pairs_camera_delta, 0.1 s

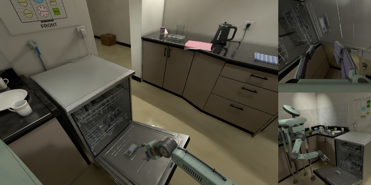R 31 372 750, -42 47 78, 46 85 -26, 59. Base. Head 32 39. Camera 1347, 0 -78 -63

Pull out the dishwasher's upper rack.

position x=-47 y=-42 z=+9 rotation rx=+2.4 ry=-0.2 rz=-2.2 grip=-9 | base forward=+0 left=+0 turn_left=+0.0 | head pan=-0.1 tilt=+0.0
